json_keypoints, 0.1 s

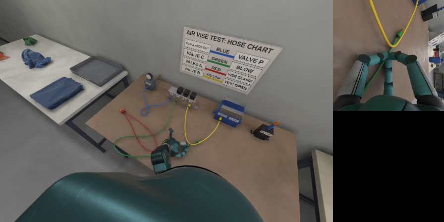R 372 67 16, 59 -56 -58, -39 -83 41, 2, tips 0 -10 151, 6 4 150, -9 5 151. Base. Camera 94 38 711, 52 30 -80, 51 -86 0
{"arm": {"points": [301.9, 135.1, 86.2, 376.5, 76.5, 11.9, 367.9, 58.3, 20.9], "thumb": [0.0, -10.1, 151.5], "index": [6.4, 3.7, 150.3], "middle": [-9.1, 5.3, 151.5]}, "base": [0.0, 0.0, 0.000]}

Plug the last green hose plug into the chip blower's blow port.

{"arm": {"points": [296.0, 139.1, 90.2, 365.8, 74.7, 16.3, 356.9, 58.7, 24.4], "thumb": [0.0, -7.6, 149.9], "index": [5.1, 2.4, 149.6], "middle": [-4.7, 2.6, 149.1]}, "base": [0.2, 0.0, -0.001]}
